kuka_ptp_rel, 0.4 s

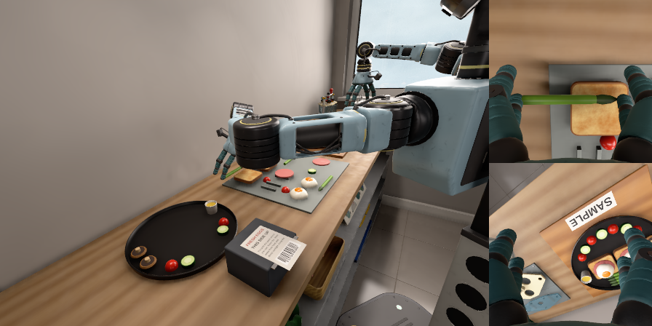R joints 117 31 -105 65 -69 99 123, 563 -215 219, 0 0 -100, 0 100 0, 112, tips 19 -66 131, 19 66 131, -19 66 131, -19 -66 131. L joints 88 84 -88 104 -106 77 -37, 490 469 71, 30 17 -94, 52 -86 0, 112, tips 19 65 131, 19 -66 131, -19 -66 131, -19 66 131. Torso joints 651. Base. Camera -271 673 418, 87 -30 -39, -35 -93 -8

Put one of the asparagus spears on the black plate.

R: PTP_REL {A1 -0.03, A2 -0.06, A3 -0.01, A4 -0.11, A5 0.00, A6 0.00, A7 -0.05}
L: PTP_REL {A1 -1.92, A2 8.26, A3 1.53, A4 -8.00, A5 4.79, A6 -4.11, A7 -16.30}
